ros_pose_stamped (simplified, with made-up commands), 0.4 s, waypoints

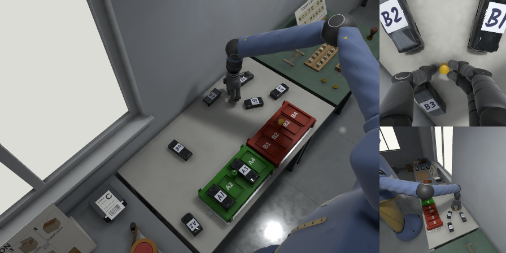R 874 -375 23, 0 0 -100, -91 41 0, 22, tips 0 -23 176, 15 21 178, -15 22 178. Base. Camera 153 425 1402, 44 -31 -84, -64 -76 -6
pose: {position: {x: 0.8739, y: -0.3750, z: 0.0230}, orientation: {x: -0.545, y: 0.838, z: -0.002, w: 0.000}}
gripper: {position: 0.0223}
thumb: {thumb_x: 0.0000, thumb_y: -0.0234, thumb_z: 0.1763}
index: {index_x: 0.0152, index_y: 0.0210, index_z: 0.1781}
middle: {middle_x: -0.0152, middle_y: 0.0218, middle_z: 0.1779}
base: {forward: 0.0000, left: 0.0000, turn_left: 0.000}

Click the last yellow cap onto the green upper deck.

pose: {position: {x: 0.8711, y: -0.3713, z: 0.0281}, orientation: {x: -0.546, y: 0.838, z: -0.002, w: 0.000}}
gripper: {position: 0.0109}
thumb: {thumb_x: 0.0000, thumb_y: -0.0195, thumb_z: 0.1764}
index: {index_x: 0.0152, index_y: 0.0145, index_z: 0.1780}
middle: {middle_x: -0.0152, middle_y: 0.0146, middle_z: 0.1779}
